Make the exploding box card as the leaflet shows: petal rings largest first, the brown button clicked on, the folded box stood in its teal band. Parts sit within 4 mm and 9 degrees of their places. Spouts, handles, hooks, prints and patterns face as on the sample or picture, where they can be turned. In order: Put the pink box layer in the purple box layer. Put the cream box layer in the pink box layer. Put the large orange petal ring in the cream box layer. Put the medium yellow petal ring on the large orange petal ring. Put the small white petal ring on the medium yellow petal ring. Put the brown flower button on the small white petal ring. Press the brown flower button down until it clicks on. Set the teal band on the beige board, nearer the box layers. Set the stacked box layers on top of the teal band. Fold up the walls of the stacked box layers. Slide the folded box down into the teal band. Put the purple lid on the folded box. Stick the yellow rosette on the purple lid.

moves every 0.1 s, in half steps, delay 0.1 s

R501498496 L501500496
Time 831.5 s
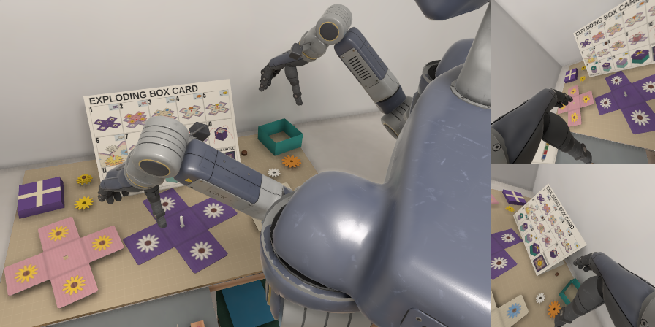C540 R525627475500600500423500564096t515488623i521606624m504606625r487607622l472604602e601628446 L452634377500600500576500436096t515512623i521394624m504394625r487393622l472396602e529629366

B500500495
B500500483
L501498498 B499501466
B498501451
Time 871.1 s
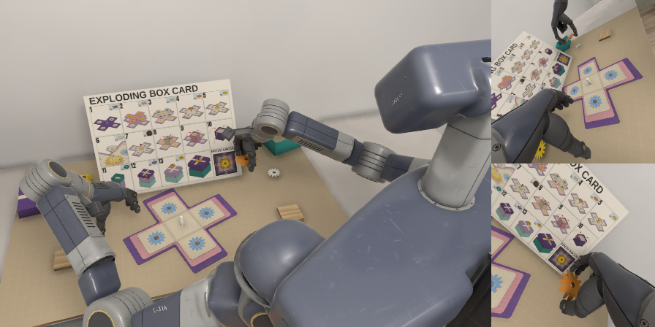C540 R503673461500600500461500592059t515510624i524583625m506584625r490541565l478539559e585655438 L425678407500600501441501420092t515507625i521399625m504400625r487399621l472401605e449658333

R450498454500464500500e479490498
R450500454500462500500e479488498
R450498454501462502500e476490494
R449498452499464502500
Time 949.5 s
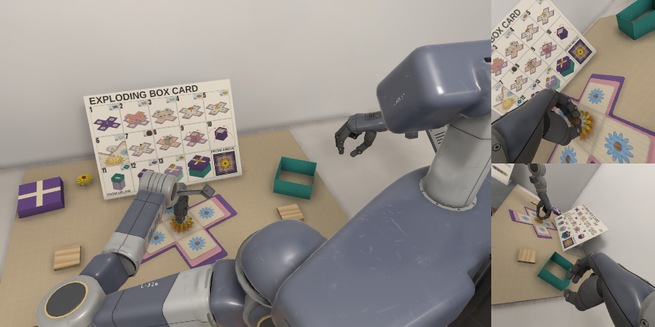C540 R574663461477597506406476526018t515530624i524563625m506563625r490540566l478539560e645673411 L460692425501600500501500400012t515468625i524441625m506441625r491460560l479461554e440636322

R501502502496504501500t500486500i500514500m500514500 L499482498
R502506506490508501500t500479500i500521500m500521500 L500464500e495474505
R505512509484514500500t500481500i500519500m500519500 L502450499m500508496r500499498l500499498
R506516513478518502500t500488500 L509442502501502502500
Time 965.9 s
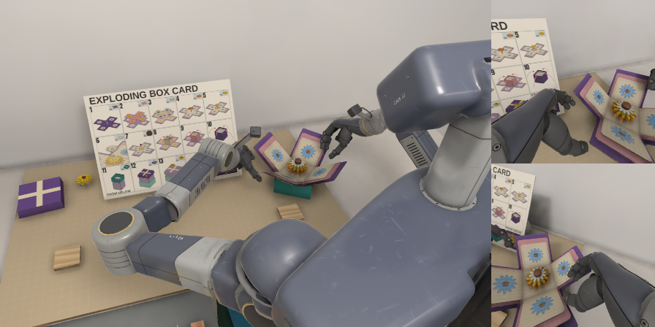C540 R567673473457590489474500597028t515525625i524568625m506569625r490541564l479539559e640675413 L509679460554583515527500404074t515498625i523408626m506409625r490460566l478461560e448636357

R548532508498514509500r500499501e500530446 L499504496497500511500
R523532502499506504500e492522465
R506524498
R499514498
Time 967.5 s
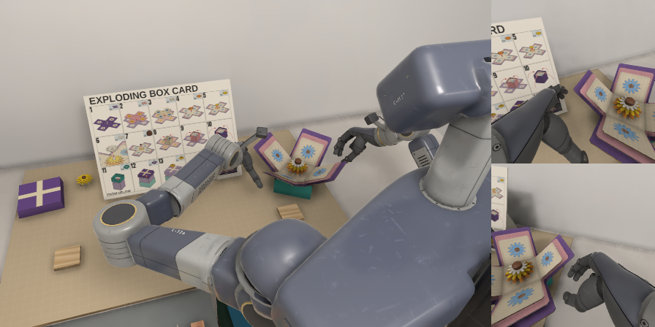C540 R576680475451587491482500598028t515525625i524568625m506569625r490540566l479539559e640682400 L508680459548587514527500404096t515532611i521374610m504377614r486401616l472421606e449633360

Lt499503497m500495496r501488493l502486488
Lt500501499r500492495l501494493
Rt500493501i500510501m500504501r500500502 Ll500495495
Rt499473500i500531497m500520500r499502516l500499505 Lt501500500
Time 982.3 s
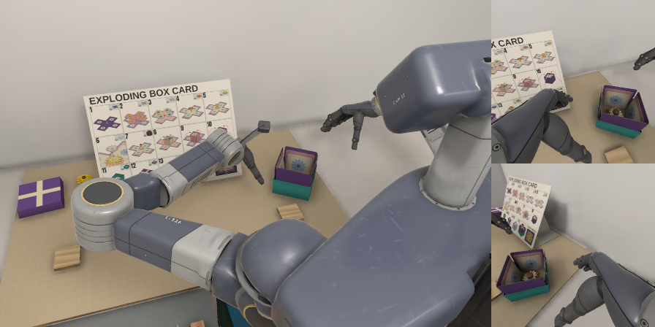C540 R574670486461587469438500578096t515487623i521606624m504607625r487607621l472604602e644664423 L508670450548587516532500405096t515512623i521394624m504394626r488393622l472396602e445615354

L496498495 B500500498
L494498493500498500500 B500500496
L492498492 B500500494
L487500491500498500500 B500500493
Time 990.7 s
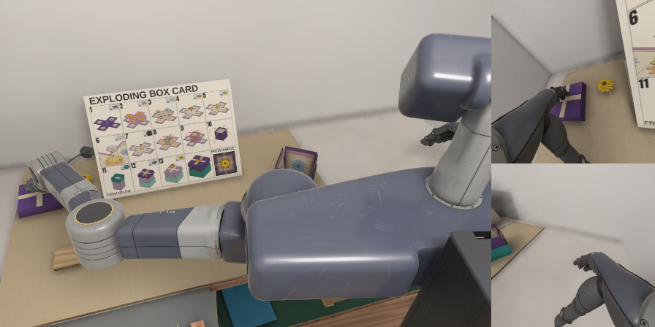C540 R642670468451587490480500598096t515487623i521606624m504607625r487607621l472604602e676664380 L374691438501600509576505435096t515526615i521380615m504379616r488379613l472384593e441627355

hold
hold
hold
hold
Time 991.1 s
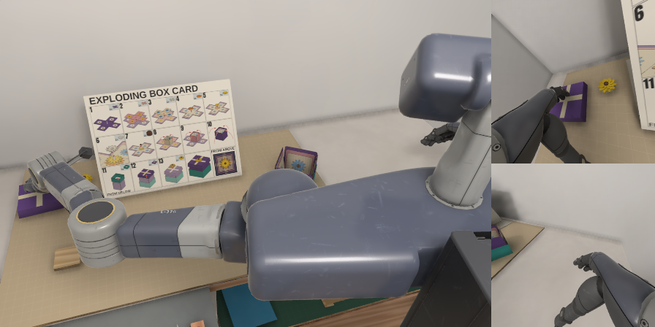C540 R642670467451587490480500598096t515487623i521606624m504607625r487607621l472604602e676664380 L374692438501600509576505435096t515526615i521380615m504379616r488379613l472384593e441628356

hold
hold
hold
L502496499
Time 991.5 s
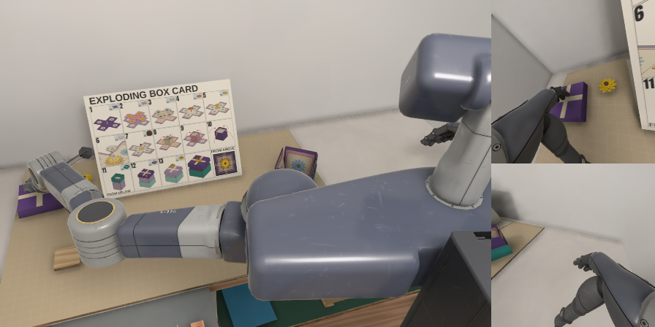C540 R642670467451587490480500598096t515487623i521606624m504607625r487607621l472604602e676664380 L373691438501600509576505435096t515526615i521380615m504379616r488379613l472384593e441628356

L504496501
hold
hold
hold
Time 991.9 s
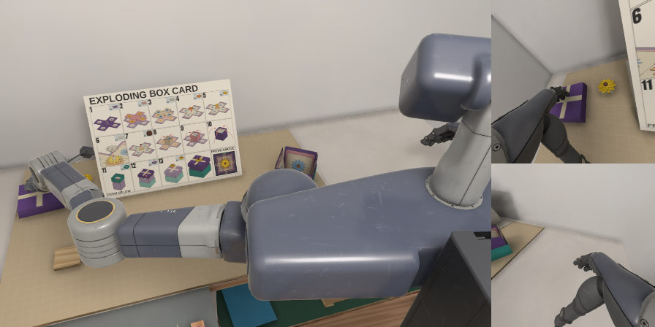C540 R642670467451587490480500598096t515487623i521606624m504607625r487607621l472604602e676664380 L374691439501600509576505435096t515526615i521380615m504379616r488379613l472384593e441628356

L498508492498500501500
L495516489e503500503
L494520487499500502500e499506504
L496520485497498503500
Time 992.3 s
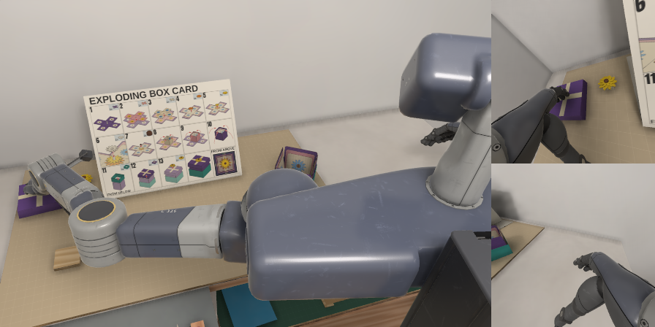C540 R642670467451587490480500598096t515487623i521606624m504607625r487607621l472604602e676664380 L373693438500600508576505435096t515526615i521380615m504379616r488379613l472384593e441628356

L503518481
L513510478499496502500
L525506470499494502500
L536502465500492500500m499503501
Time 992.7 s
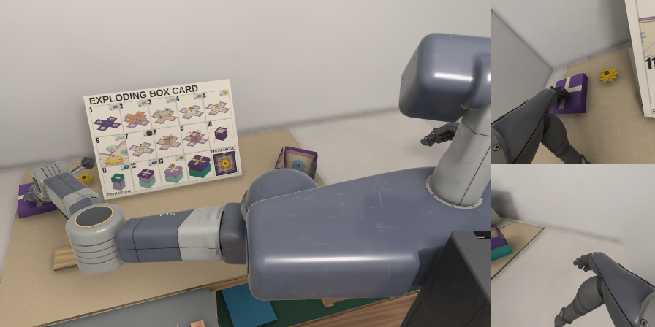C540 R642670468451587490480500598096t515487623i521606624m504607625r487607621l472604602e676664380 L374697433497600506578506437096t515526615i521380615m505377615r488379613l472384593e441629353

L540502466499492498500m499504501
L543502469499492498500m499504501e501468465
L546502473499492498500m500505502e502466470
L547500475499492496500e503468474
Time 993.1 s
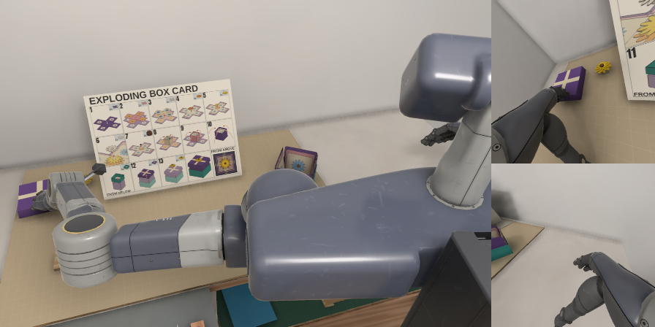C540 R642670467451587490480500598096t515487623i521606624m504607625r487607621l472604602e676664380 L382697427497600506581506442096t515526615i521380615m504379616r488379613l472384593e440623343

L548498478499494498500m501500500e504474476
L549496482498494501500e504480478
L550498484500492500500m500498499e503486482
L546496485499492498500m500499500
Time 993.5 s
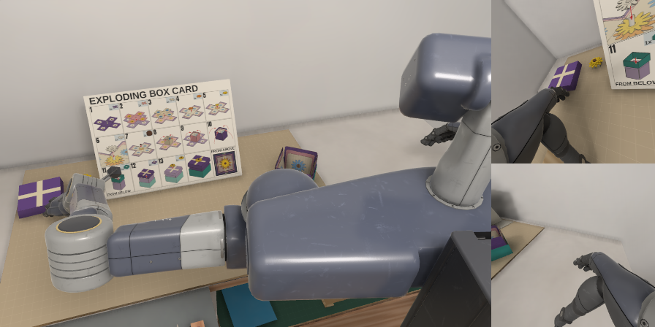C540 R642669467451587490480500598096t515487623i521606624m504607625r487607621l472604602e676664380 L393697422497600506584506446096t515526615i521380615m504381616r488379613l472384593e441617337

L540488487499494498500
L529478492
L508472500499506498500
L488468510499514498500
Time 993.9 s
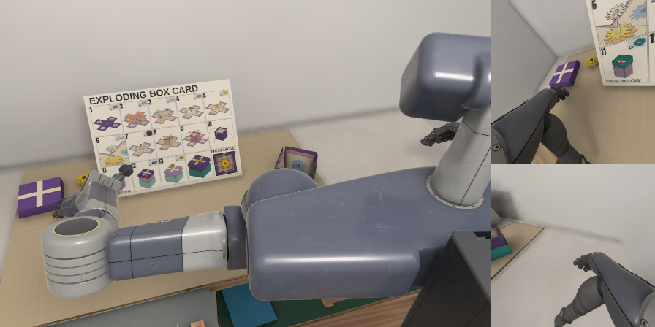C540 R642670467451587490480500598096t515487623i521606624m504607625r487607621l472604602e676664380 L400694420497600506586505449096t515526615i521380615m504380616r488379613l472384593e442614333

L472476518499526498500
L461486523499534496500
L457490526499536496500
L458488528499536498500
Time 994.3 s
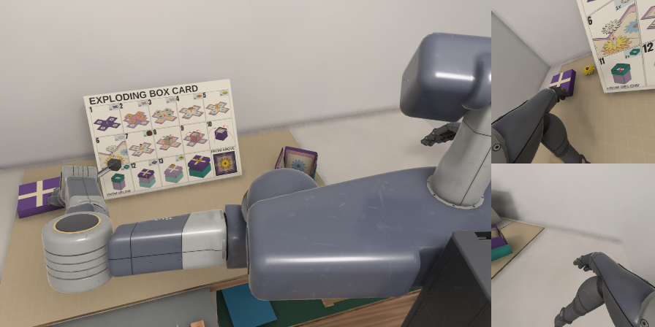C540 R642670467451587490480500598096t515487623i521606624m504607625r487607621l472604602e676664380 L393690425501600505574503433096t515526615i521380615m504380617r488379613l472384593e442614335

L459490526499536498500
L465492522498534499500
L473494516498526499500
L480494512500518500500
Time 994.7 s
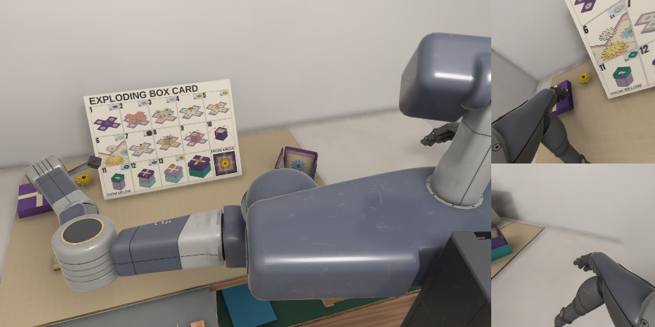C540 R642670467451587490480500598096t515487623i521606624m504607625r487607621l472604602e676664380 L386688430504600503557500418096t515526615i521380615m504380617r488379613l472384593e441624343

L489496505500512500500
L496496501
L499498498501502502500
hold
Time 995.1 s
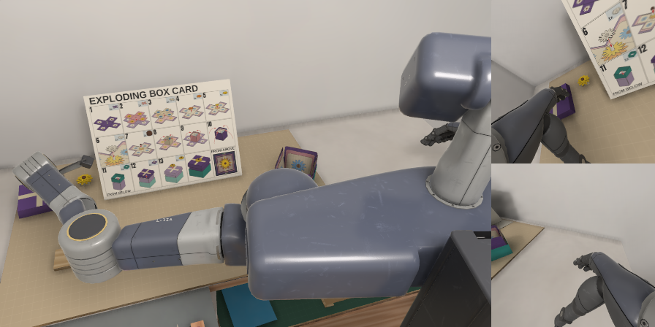C540 R642670467451587490480500598096t515487623i521606624m504607625r487607621l472604602e676664380 L383688432505600502549500413096t515526615i521380615m504380617r488379613l472384593e440627348

hold
hold
hold
L495498505497502505500
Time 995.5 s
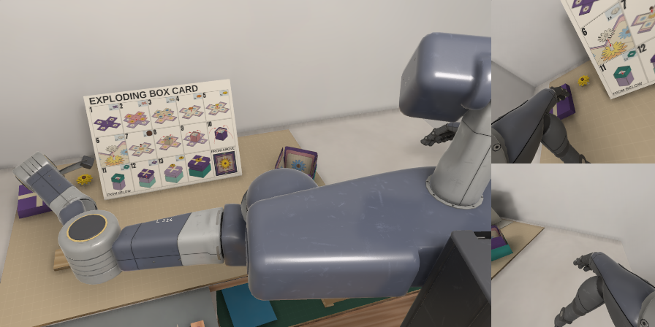C540 R642670467451587490480500598096t515487623i521606624m504607625r487607621l472604602e676664380 L383688432505600503548500412096t515526615i521380615m504380617r488379613l472384593e441627348

L489498513495502512500
L484502525491504521500
L477504531488504526500e502482543
L475504536488506530500e502482551
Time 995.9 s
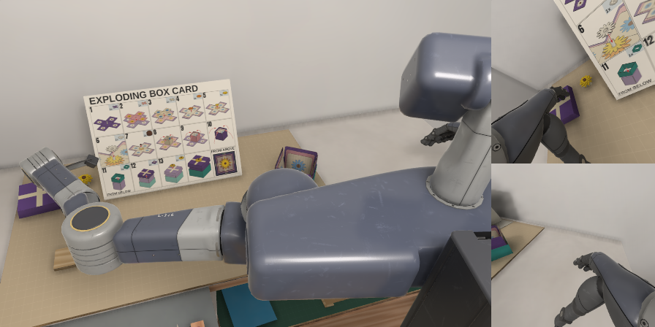C540 R642670467451587490480500598096t515487623i521606624m504607625r487607621l472604602e676664380 L380688435496600499547501412096t515526615i521380615m504380617r488379613l472384593e440627352

L473502537486506533500e504492553
L473504537488504532500
L473504537489504534500
L472506535489506534500
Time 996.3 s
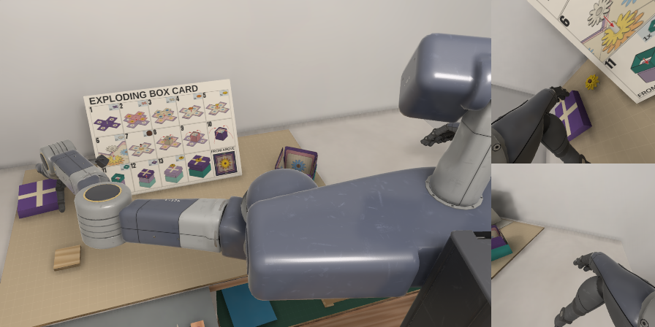C540 R642670468451587490480500598096t515487623i521606624m504607625r487607621l472604602e676664380 L373690443473596490543502410096t515526615i521380615m504380617r488379613l472384593e441624363

L474506534488506532500
L477504531491504527500
L480504526492502523500
L488510516494502516500
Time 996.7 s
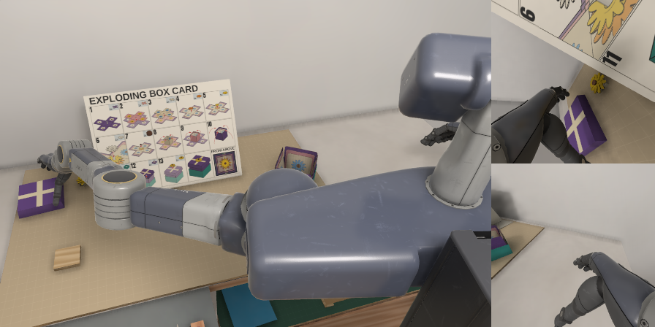C540 R642670468451587490480500598096t515487623i521606624m504607625r487607621l472604602e676664380 L366691451451586484539504408096t515526615i521380615m504380617r488379613l472384593e444626374

L496516507499502511500
L498522499
L501524498
L501522498
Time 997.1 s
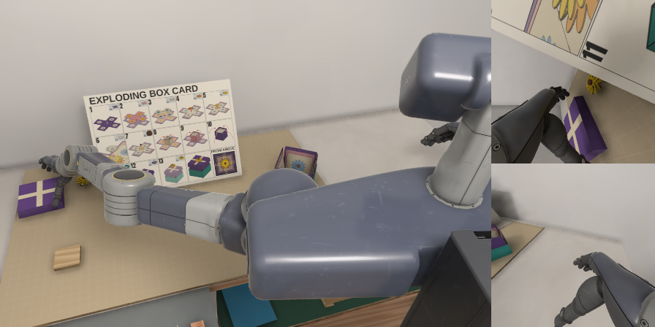C540 R642670467451587490480500598096t515487623i521606624m504607625r487607621l472604602e676664380 L364694453444581482537505407096t515526615i521380615m504380617r488379613l472384593e447630379

L501520498
L501510498
hold
hold
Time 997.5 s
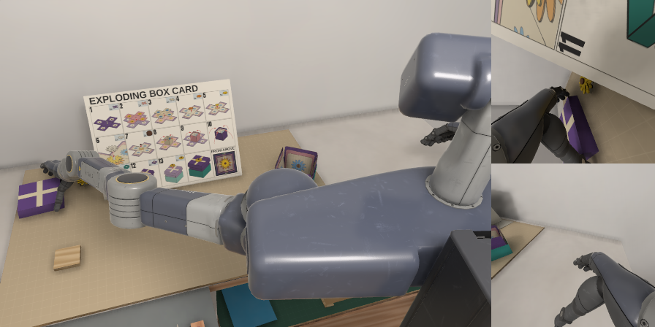C540 R642670468451587490480500598096t515487623i521606624m504607625r487607621l472604602e676664380 L364699453444581482537505407096t515526615i521380615m504380617r488379613l472384593e448633380

Lt500497502i500504503m500504503r500505503l500505504
Lt500488507i500512508m500512508r500512508l500511509
Lt500488507i500512508m500512508r500512508
Li500507504m500506503r500505503
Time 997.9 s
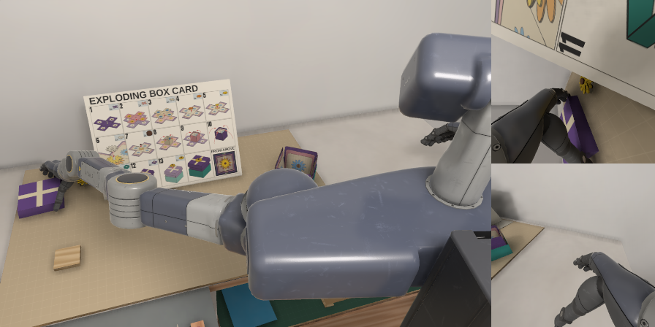C540 R642670467451587490480500598096t515487623i521606624m504607625r487607621l472604602e676664380 L364698453444581482537505407096t515520619i521386620m504387622r488386618l472392600e448633380

Lm500500499r500506502l500503502
Lt502488504i500507502m500500499r500505501
Lt502486505i501507502
Li501506502
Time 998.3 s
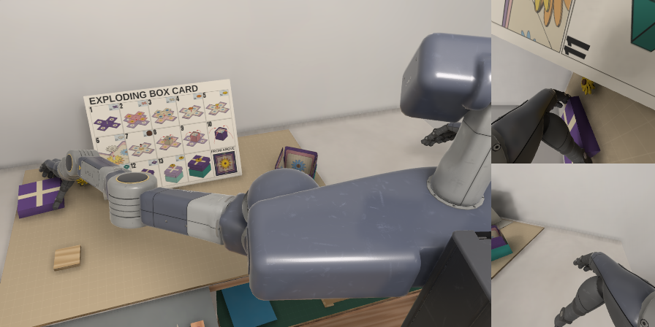C540 R642670467451587490480500598096t515487623i521606624m504607625r487607621l472604602e676664380 L364698454444581483537506407096t514518621i520388621m504390623r488394621l472396603e448633380

hold
hold
hold
L511506487498498499500
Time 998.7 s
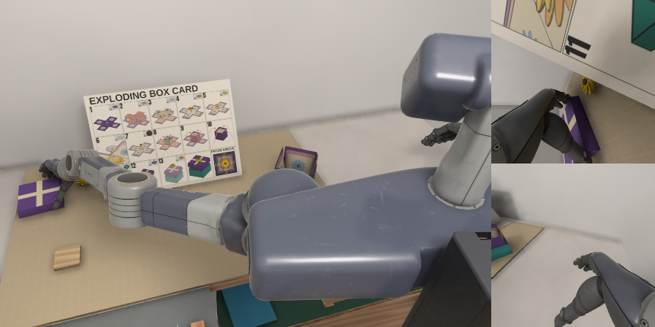C540 R642670467451587490480500598096t515487623i521606624m504607625r487607621l472604602e676664380 L364697453444581483537506407096t514518621i520388621m504391623r488395621l472397603e448633380

L522506475498496499500e484464471
L532508464498496499500t501490503m500501500
L536508459498494499500
L541508460498494499500e485480454
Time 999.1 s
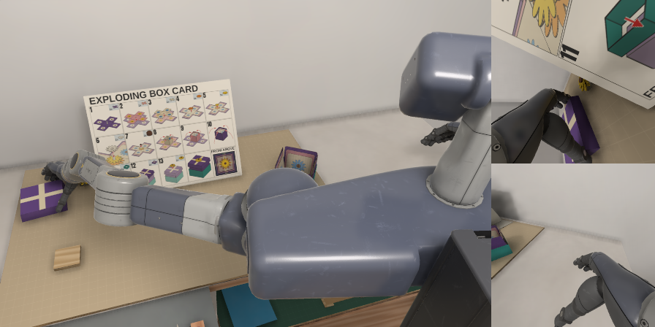C540 R642670468451587489480500598096t515487623i521606624m504607625r487607621l472604602e676664380 L367697450444581482539506408096t514515622i519387621m504390623r488395621l472397603e445626375

L542506464498494499500
L543504469498494499500t500493502i504507502m499501500
L544506473498496499500
L545506475498496499500
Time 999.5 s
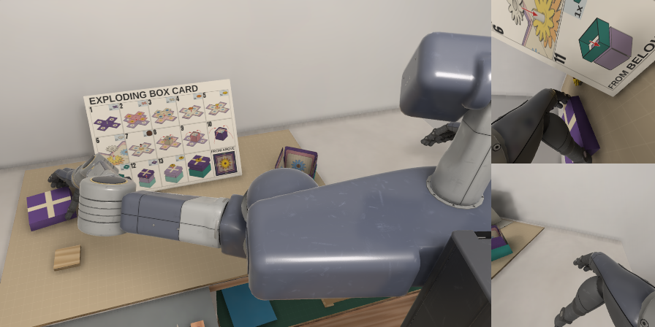C540 R642670467451587490480500598096t515487623i521606624m504607625r487607621l472604602e676664380 L375697443444581479543507410096t514515622i519387621m504391623r488395621l472397603e442621365

L547504477498494499500
L550506478497494497500
L549506480497496497500e499486490
L539506483498496499500t499493502i503508502m501500500
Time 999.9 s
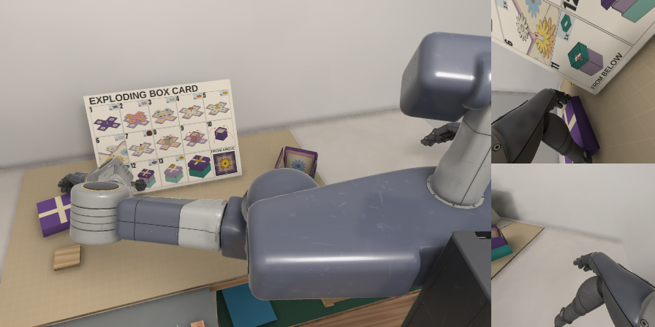C540 R642670467451587490480500598096t515487623i521606624m504607625r487607621l472604602e676664380 L386697438446581477547507412096t514515622i520388621m503391623r488395621l472397603e441619359

L531506485t499495502i502504502
L520504490t500498501i501501501m500500501
Lt501500500i500499500m499499500r500499500l500499500
L503504497t501503499i500498499m499498499r500497500l500498499
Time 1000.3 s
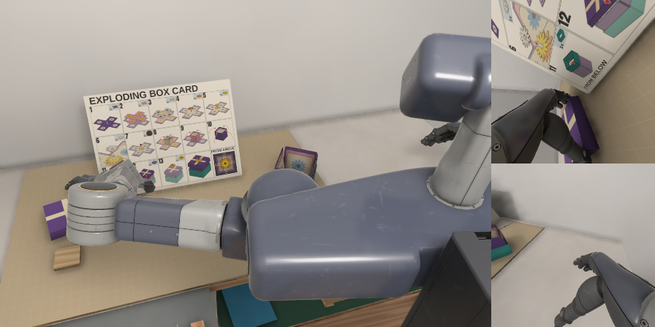C540 R642670467451587490480500598096t515487623i521606624m504607625r487607621l472604602e676664380 L391697436446581476548507413096t513516621i520386621m503390623r488395621l472397603e441618357

Lt501504497i500497498m500497497r500496499l500496498
Lt501504497i501496497m500496496r500496498
Lt501507495i502490492m501490493r500486491l500487490
Lt503507495i503495494m501493496r500488492
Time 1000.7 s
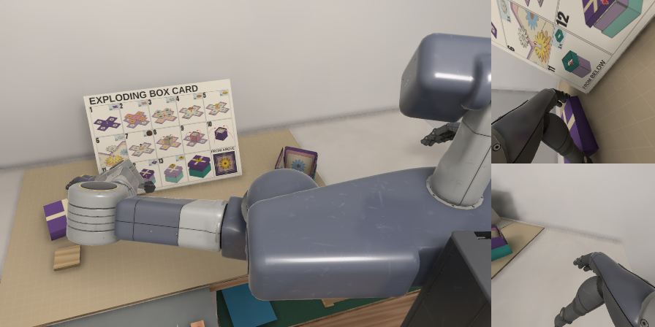C540 R642670468451587490480500598096t515487623i521606624m504607625r487607621l472604602e676664380 L391698436446581476548506413096t514520619i518384620m503387620r488391620l472395602e441618358

Lt500505496i502495494
Li501500499m500499500
Li500501501
Li500502502
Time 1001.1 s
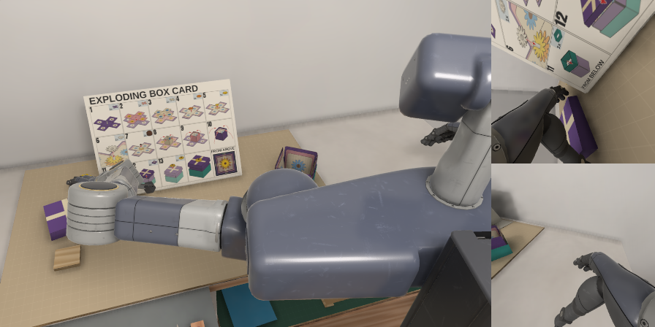C540 R642670467451587490480500598096t515487623i521606624m504607625r487607621l472604602e676664380 L391698436446581476548505412096t515526614i521378613m504380616r488379612l472383592e441618358

hold
Li500501501
Lt501500500
hold
